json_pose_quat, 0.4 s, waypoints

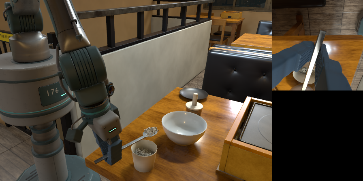R 649 -196 87, 7 18 -98, -95 32 -1, 8. Camera 948 -516 467, -52 75 -41, 82 57 0
{"arm": {"position": [0.649, -0.196, 0.087], "rotation": [0.080, -0.580, 0.809, 0.054], "gripper": 0.008}}

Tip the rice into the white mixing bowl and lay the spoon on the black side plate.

{"arm": {"position": [0.662, -0.141, 0.096], "rotation": [0.087, -0.580, 0.808, 0.058], "gripper": 0.000}}
